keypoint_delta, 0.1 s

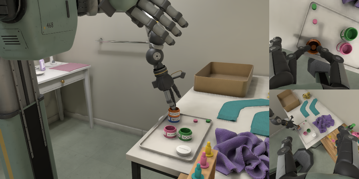R 46 28 535, 62 66 42, 48 10 -87, 126, tips 0 -75 145, 23 74 147, 0 74 147, -23 74 147. L 158 392 908, 34 93 -10, -24 -2 -97, 17, tips 0 17 145, 23 -91 138, 0 -18 147, -23 -90 138. Camera 473, -1 33 95, 100 4 0

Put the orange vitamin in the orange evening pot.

R500500500500500500500500500 L500501500498501496501501505t500502500i500495496m500499499r500494496
